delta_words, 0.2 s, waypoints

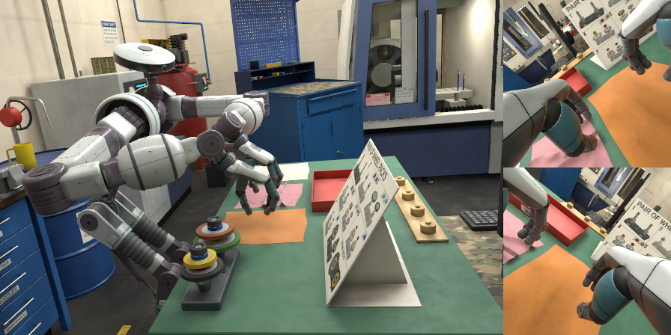R -33 468 1170, 1 100 0, 100 -1 -2, 35, tips 22 30 153, 30 86 154, 6 85 154. L -10 469 1360, 1 100 0, -96 1 29, 35, tips 22 -30 153, 30 -86 155, 6 -86 154. Base. Camera 546, -3 28 96, 99 11 0

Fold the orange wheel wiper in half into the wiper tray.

R left 4 down 2 near 27 cw 2 close 1t500499500i501500500m500500500 L left 1 down 2 near 26 cw 1 open 1t500500500i500500500m500501500 B500500500
